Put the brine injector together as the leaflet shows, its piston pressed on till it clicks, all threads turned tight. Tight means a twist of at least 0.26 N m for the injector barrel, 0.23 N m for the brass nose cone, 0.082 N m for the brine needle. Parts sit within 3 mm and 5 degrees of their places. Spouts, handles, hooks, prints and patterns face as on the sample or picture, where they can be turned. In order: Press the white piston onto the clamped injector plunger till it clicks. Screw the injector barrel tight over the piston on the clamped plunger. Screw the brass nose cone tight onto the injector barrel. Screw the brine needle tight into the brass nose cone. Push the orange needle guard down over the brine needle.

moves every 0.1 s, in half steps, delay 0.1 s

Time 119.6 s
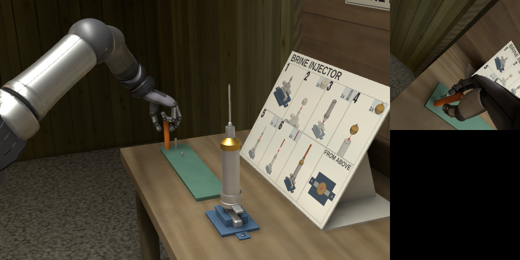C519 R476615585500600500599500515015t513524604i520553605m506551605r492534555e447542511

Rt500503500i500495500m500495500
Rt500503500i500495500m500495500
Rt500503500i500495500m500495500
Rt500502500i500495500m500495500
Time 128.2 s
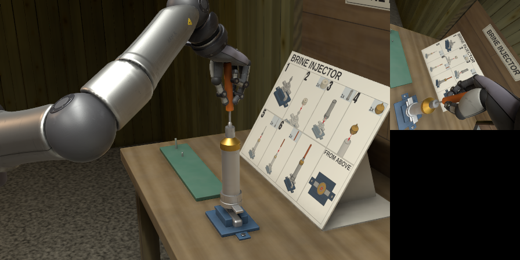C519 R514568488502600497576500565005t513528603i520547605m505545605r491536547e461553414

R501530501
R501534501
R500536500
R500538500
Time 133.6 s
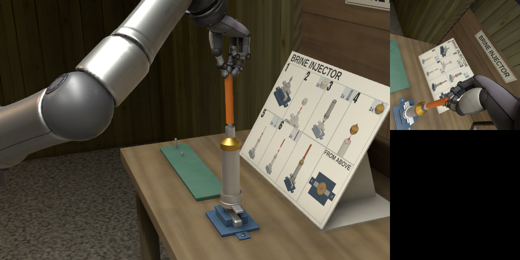C519 R513554487501600501576498565002t512532604i520547605m505547605r492534555e461547417

R507532504
R507536504498502504500
R506538503m501499500
R506536503
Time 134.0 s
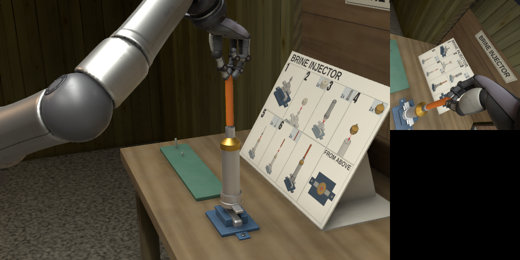C519 R514556487501600501576498565002t512532604i520547605m505547606r492534555e461548416

Rt501500501i500499500m501499499
Rm500498499
hold
Rt501499501
Rm500497499
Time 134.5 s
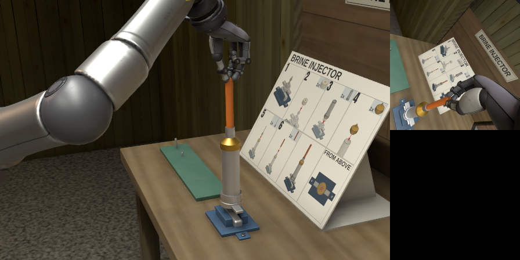C519 R513556487501600502577498564003t512533604i520547606m506549606r492534555e461548416

R506528503t501494501i500503500m500501499
R504518502t501486501i500511500m500509499
R503508503t502484500i500513499m500510498
R500490503i499510499m499509499
R491480503t500500499i500501499m499502500
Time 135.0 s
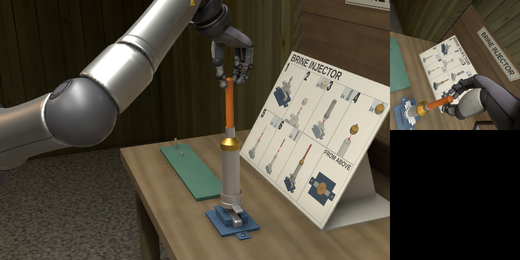C519 R514557488500600500577500564029t514518605i520560605m505558604r492534555e461548416

R493480501t499496499i500506500m500507501
R497476500t499490500i500511501m500512501
R499464499
R492450491i500507500e500486508
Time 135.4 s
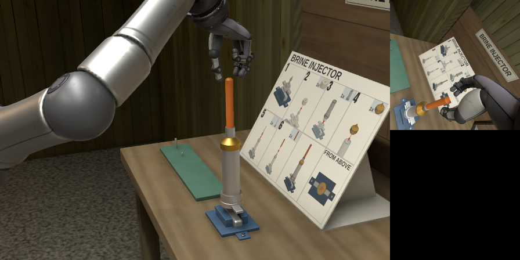C519 R514552487500600500577500564047t513510605i520569606m505569605r492534555e460546417

R480446467e499504496
R469454438e498528480
R461470415e492546466
R457484408e488552461
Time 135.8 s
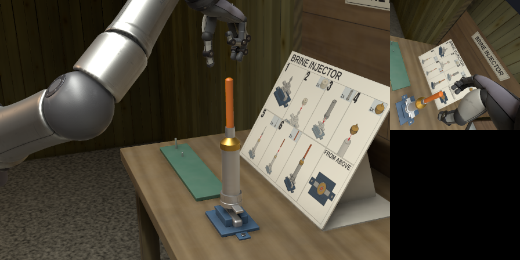C519 R510545478500600501577500564050t513508605i520571605m505570605r492534555e460549415

R461492424e488546467
R470496445
R482498470
R491500484
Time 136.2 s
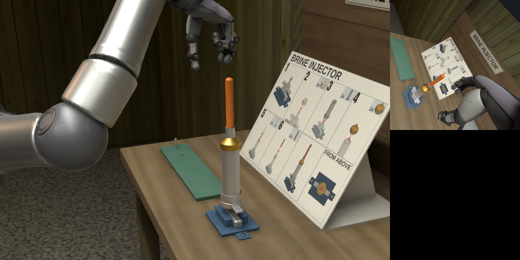C519 R504545466500600501577500564050t513508605i520571605m505570605r492534555e458556410

hold
hold
hold
hold
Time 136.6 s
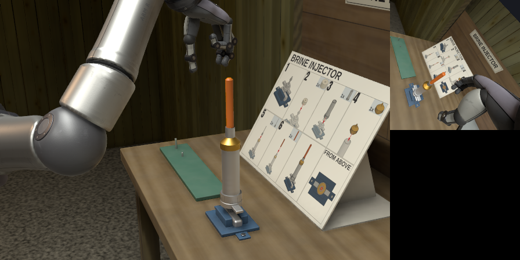C519 R504545466500600500577500564050t513508605i520571605m505570605r492534555e458556410

hold
hold
hold
hold
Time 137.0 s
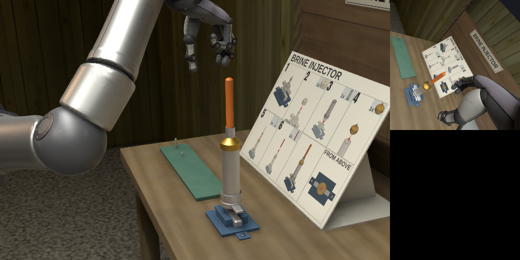C519 R504545466500600500577500564050t513508605i520571605m505570605r492534555e458556410

hold
hold
hold
hold
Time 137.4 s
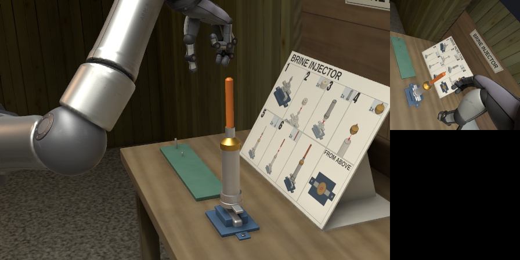C519 R504545466500600500577500564050t513508605i520571605m505570605r492534555e458556410

done
